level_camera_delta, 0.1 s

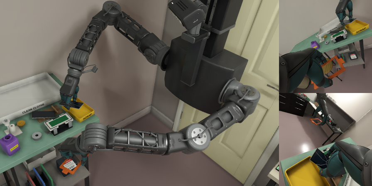R -243 827 927, -5 100 -1, -30 -3 -95, 24, tips 15 20 124, 16 73 125, 6 45 63, -10 43 56. L -168 830 623, 0 100 0, 90 0 -43, 54, tips 15 -11 124, 23 -80 125, 6 -80 125, -10 -43 56. Base. Camera 907, 6 62 78, 100 -9 0

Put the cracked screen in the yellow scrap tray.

R511502522500528497484t501517497i501486497m500500500r500500500 L500500500500500500485t502472495i499513498m499513497r500500500 B500500500
